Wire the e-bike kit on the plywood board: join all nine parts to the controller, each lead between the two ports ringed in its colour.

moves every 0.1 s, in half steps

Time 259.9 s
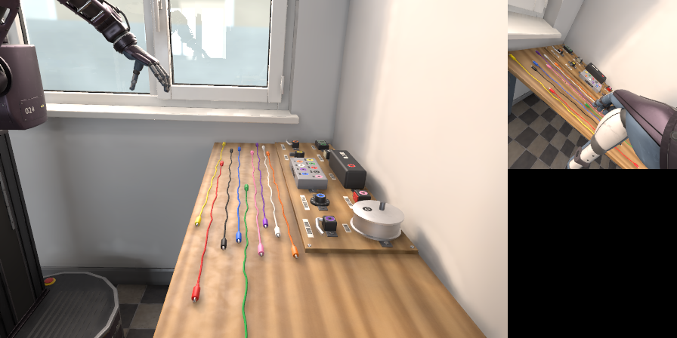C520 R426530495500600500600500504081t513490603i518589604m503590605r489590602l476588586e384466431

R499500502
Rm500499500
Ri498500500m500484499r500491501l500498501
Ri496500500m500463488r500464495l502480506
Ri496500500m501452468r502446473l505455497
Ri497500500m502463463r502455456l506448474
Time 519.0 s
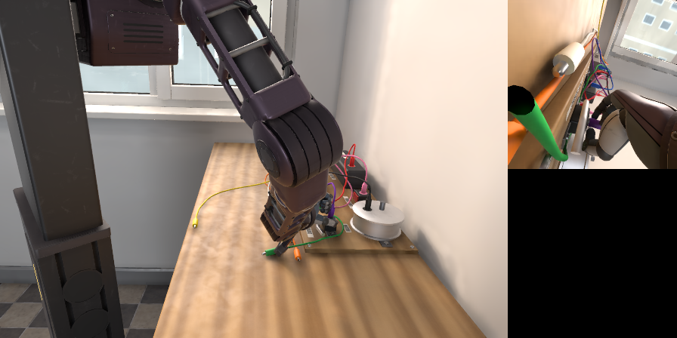C520 R551591422589540521487477596009t513524590i514555592m505536560r492535552l482533547e514526348

Rt503497501i500503500r500500502l500500501
Rt502499500i500501500m500500504l500500501
Ri500499500r500500502l500500501
Rl500500501
R499500502t502500500i500499500l500500501
R496500501m499501502r500499501l501500501
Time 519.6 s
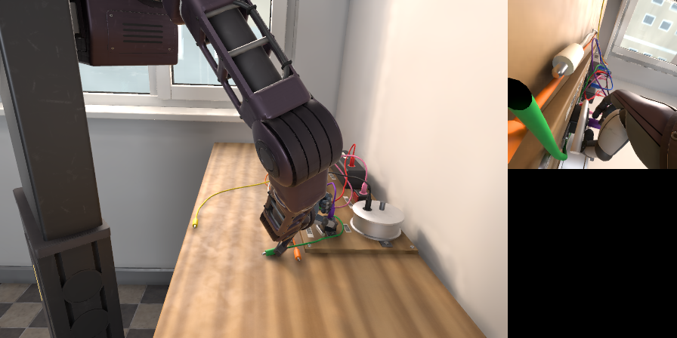C520 R550591422589540521487477596011t514523590i514557591m506536563r492534554l482533549e514526348

R488496498l501500501
R476488495
R468472490m500500499l500500501
R463450484
R464426482502502501500t499500500m500500498e511456457
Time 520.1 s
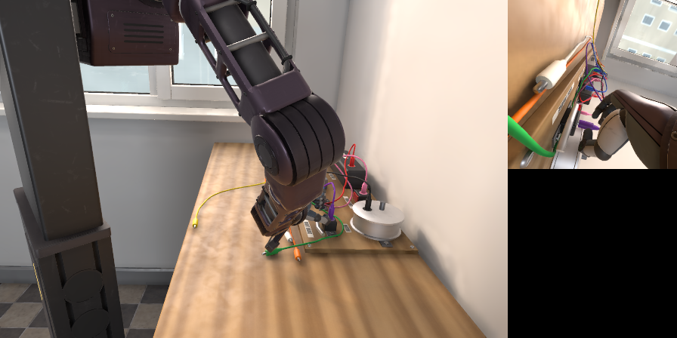C520 R546588420589540521487477597011t515522590i514556592m505537564r492534555l482533550e514523343

R472410483505506506500e518446455
R481410488512512514500m500500499
R490424491521522526500
R497442495529532536500
R503462497534540546500
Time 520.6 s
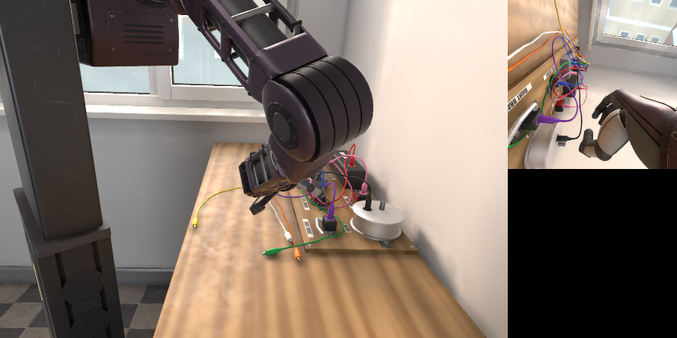C520 R541569416586549516501467594011t515522590i514556592m505537562r492534555l482533550e517512335

R507474498539544550500
R507482498540544552500
R508490496542544553500
R508496496540544552500
R510500495540546552500e506494502
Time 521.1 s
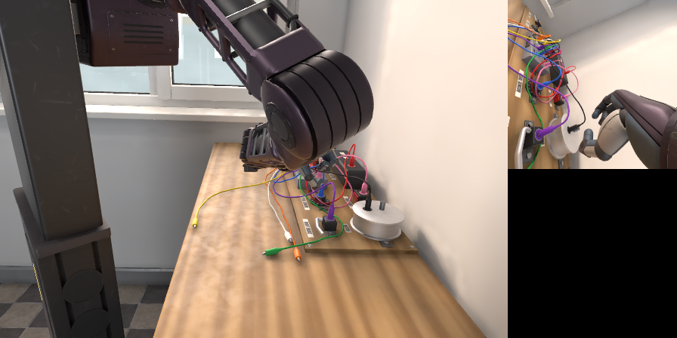C520 R542565415559580510555451567011t515522590i514556592m505537562r492534555l482533550e516512334

R510502495538546552500
R510502495538544552500
R508504494540544552500
R508506494541544550500
R509512492538544552500
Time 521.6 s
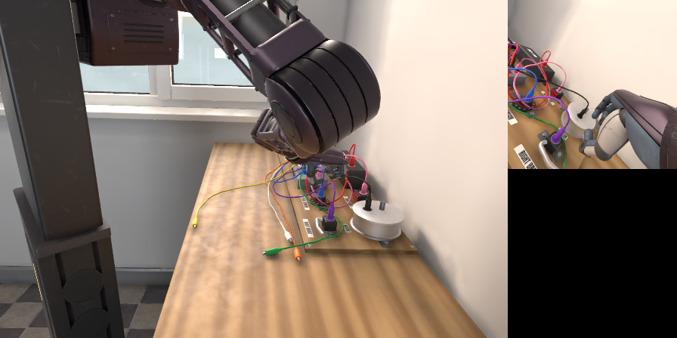C520 R543566413525594524592469525011t515522590i514556592m505537562r492534555l482533550e517510333

R509524492536540547500
R506538494531534541500
R504548495523528532500e496506501
R503546499516518522500
R500536500507510511500
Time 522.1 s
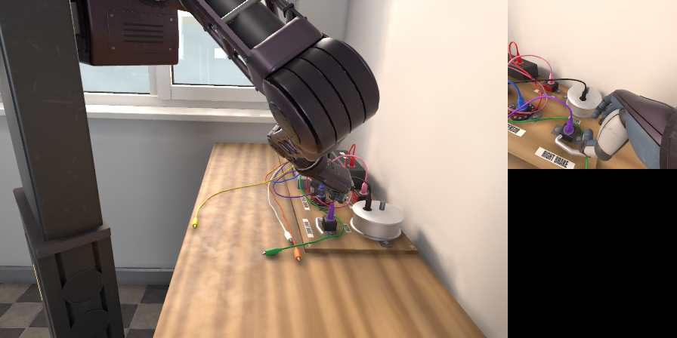C520 R544575412504590542600498495011t515522590i514556592m505537562r492534555l482533550e516510333

R500520500503504503500
R499508502
hold
hold
hold
R505506506
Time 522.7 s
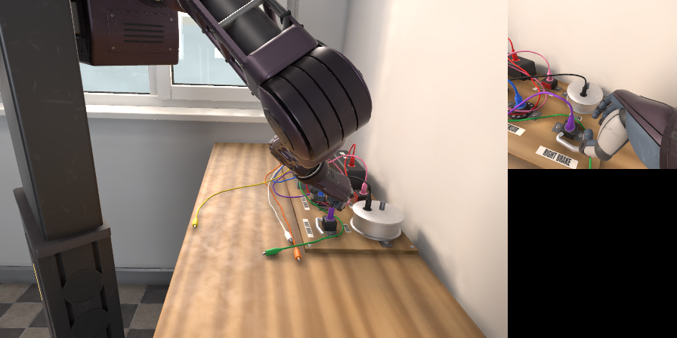C520 R544578412503590544600500493011t515522590i514556592m505537562r492534555l482533550e515511333

R511512512
R521520519
R525524527
R523524532
R515518538
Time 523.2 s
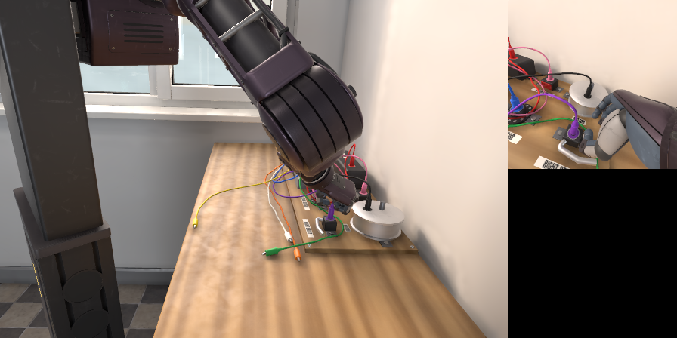C520 R549582417503590544600500493011t515522590i514556592m505537562r492534555l482533550e515517338

R508510534
R502506528
R500504515
R498500508
hold
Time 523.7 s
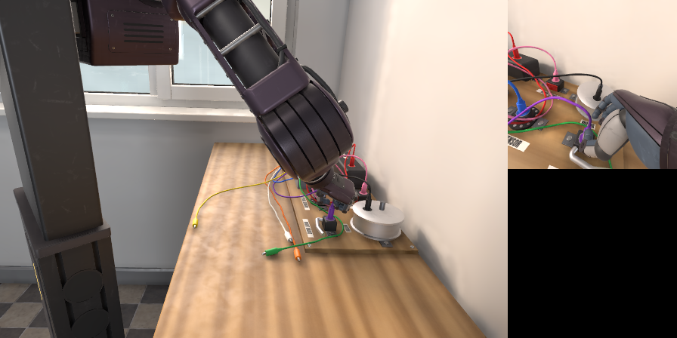C520 R550584422503590544600500493011t515522590i514556592m505537562r492534555l482533550e515521342

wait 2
Rt500505500i500495500
hold
Ri501495500
Ri501495500
R499500502t500501500i501495500
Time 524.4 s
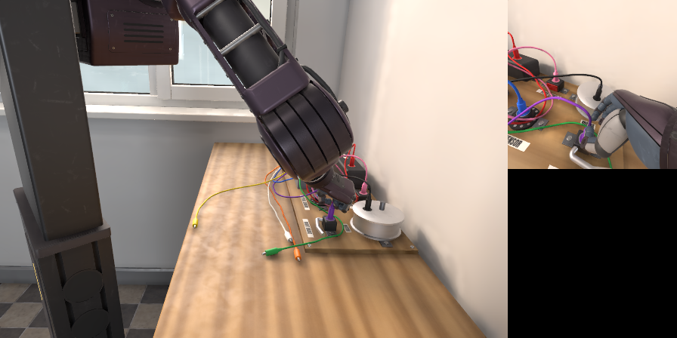C520 R550584422504590544600499493004t515527590i515551592m505536562r492534555l482533550e515521342

Rt500496500i500495500
Rt500496500i500495500
Ri500495500
Rt500501500i500499499
Rt501506498i501496497m500500499r500500499l500500499
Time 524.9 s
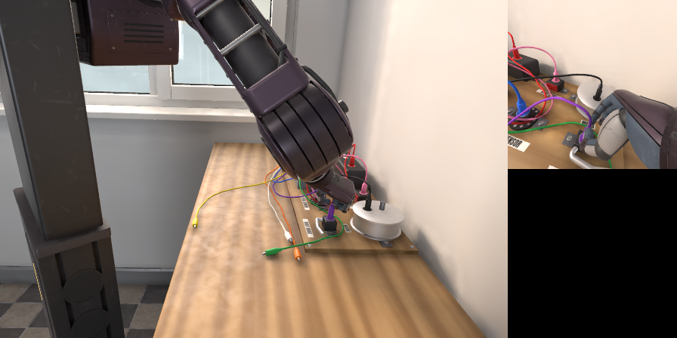C520 R550584422504590544600499493004t515524590i516545592m505536562r492534555l482533550e515521342

Rt500505500i501495499m500500501r499500500l501500500
Rt500505500i501496500l501500500
Rt499504501i500497500m500500501r500500501l500500501
Rt499505500i500497499
hold
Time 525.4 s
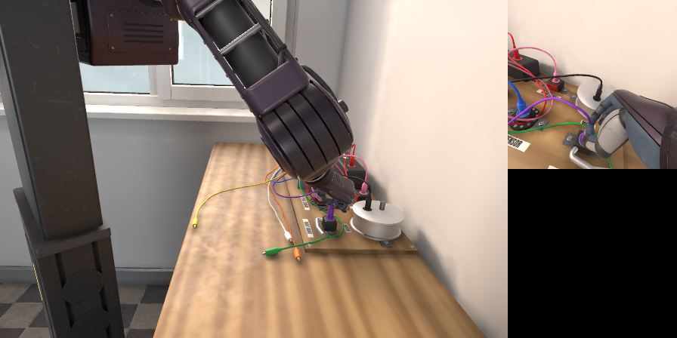C520 R550584422504590544600499493000t515530591i516542592m505536563r492533556l482533551e515521342

Rt500504498i501495497m500500499r500500499l500500499
Rt501509495i502491494m500500497r500500497l500500498
Rt501513493i503488491l501500498
Rm500500497l501500498
Rm500500497r500500498l501501498
Rr500500498
Rm500500497r500500498l500500498
Rr500500498l500500498
Rm500500497r500500498
R497506501r500500498l500500498
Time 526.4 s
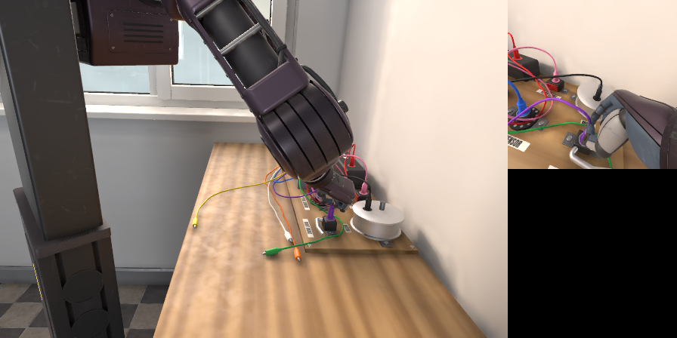C520 R550584422504590544600499493000t515530591i516542592m505537555r492533550l482534545e515521342

R497510501m500500498r500501498
R497516503m500501498l500501498
R499522504
R499524504r500501499
R499526504499500502500l500501499
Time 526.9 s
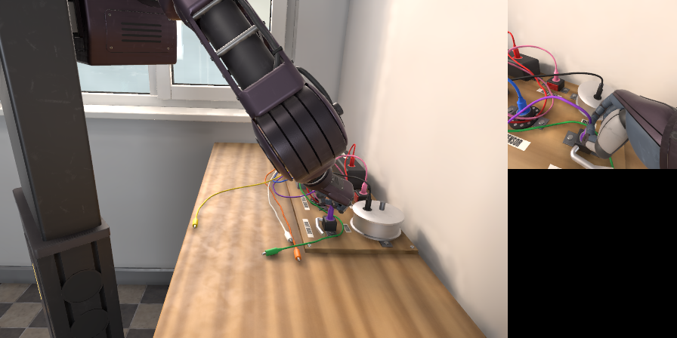C520 R550585422504590544600499493000t515530589i516542590m505538553r492535548l482535543e515522343

Rt501512495
Rr499501499
R499516502
R499508502i502489494
R499506502
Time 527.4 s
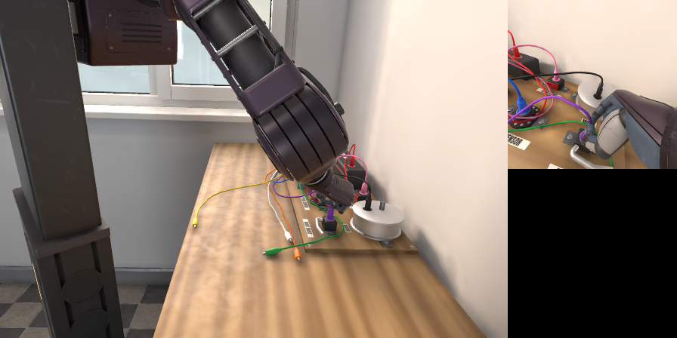C520 R550585422503590544600500493000t515530589i516542590m505537553r491536547l482535543e515522343

Rr500501500
hold
hold
R499512504e503500503
R499516504
R499520504
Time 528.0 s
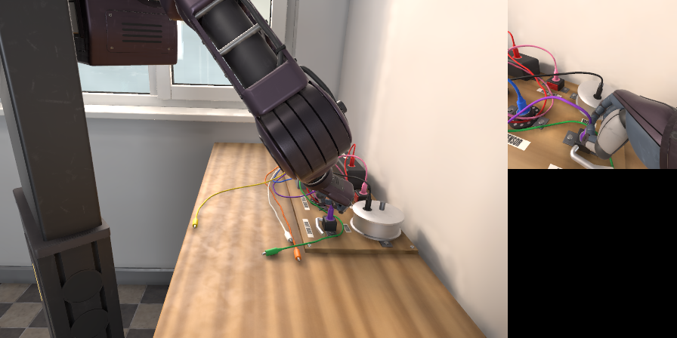C520 R550585422504590544600500493000t515530589i517542590m505537553r491536547l482535543e515521343

R498524506
R500528506
R501532504
hold
R501530504i502489495
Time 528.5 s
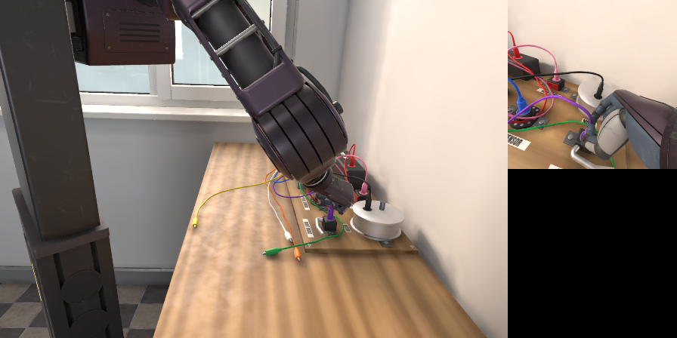C520 R550586423504589545600499493000t516529587i517541588m505537553r491536547l482535543e515521343

hold
R498530506
R497530503
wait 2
R499528504
R499518504
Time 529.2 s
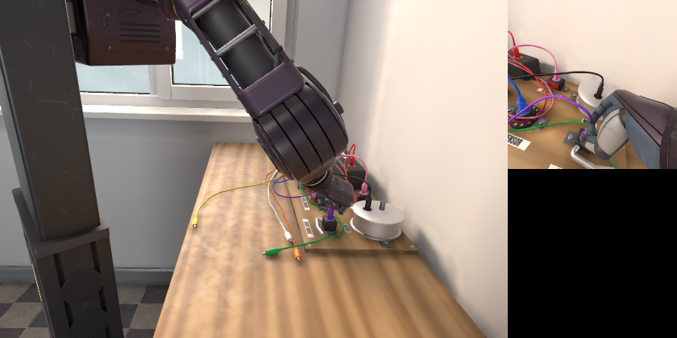C520 R550586423504589545600499493000t516529587i517541588m505537553r491536547l482535543e515522343

R497508501
R497508501
hold
R497510503
hold
hold
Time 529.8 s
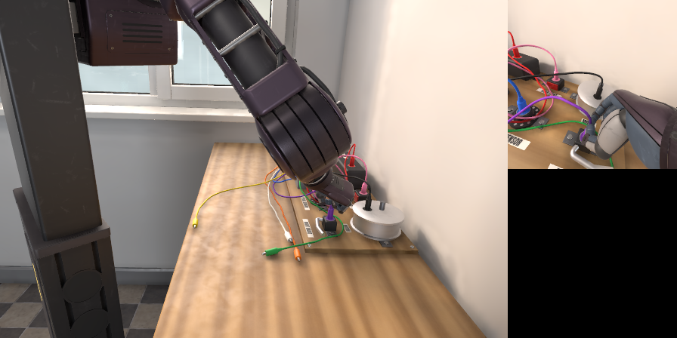C520 R550585422503590544600500493000t515530589i516542590m505537553r491536547l482535543e515521343

R499514504
R501520504
R501524504
R501528504
R500532506
R500536506
